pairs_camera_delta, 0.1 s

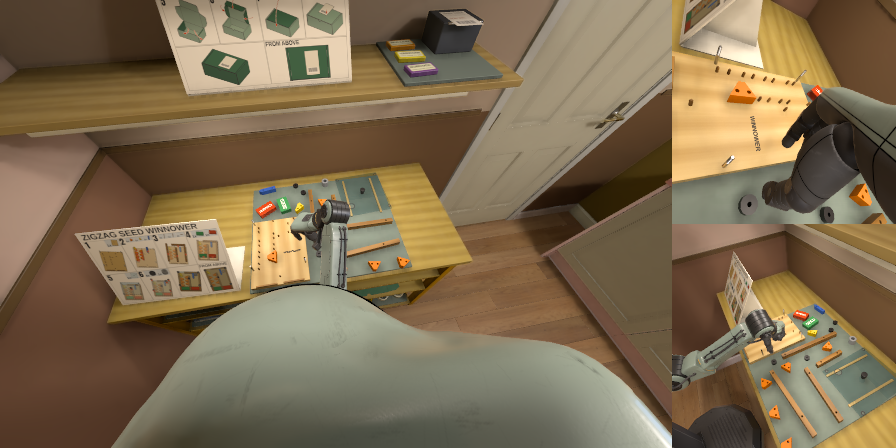R -111 66 863, 4 57 82, -87 -38 30, 33, tips 19 20 149, 19 93 150, 8 52 89, -13 48 79. Base. Head -20 57. Camera 855, 0 -55 -84

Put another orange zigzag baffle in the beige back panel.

position x=+48 y=-12 z=+16 rotation rx=+1.0 ry=+6.2 rz=+10.7 grip=+1 thumb thumb_x=+0 thumb_y=+0 thumb_z=+0 index index_x=+0 index_y=+0 index_z=+0 middle middle_x=+0 middle_y=+0 middle_z=+0 ring ring_x=+0 ring_y=+0 ring_z=+0 | base forward=+0 left=+0 turn_left=+0.0
